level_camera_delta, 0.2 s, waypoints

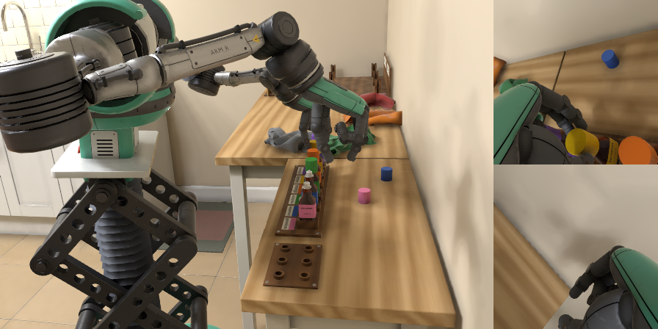R 133 271 737, 0 100 1, 100 0 10, 11, tips 15 29 124, 15 65 126, 6 44 74, -10 40 66, -21 39 60. L 154 411 1212, 0 100 -1, -90 -1 -43, 25, tips 15 -26 124, 23 -65 126, 6 -66 126, -10 -40 66, -22 -39 59. Camera 524, -2 35 93, 100 7 0

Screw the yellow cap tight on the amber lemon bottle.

R500500500500500500499t500500500i499500499m500500500r500500500l500500500 L500501501502489500495t500499500i500505500m500503500r500500500l500500500
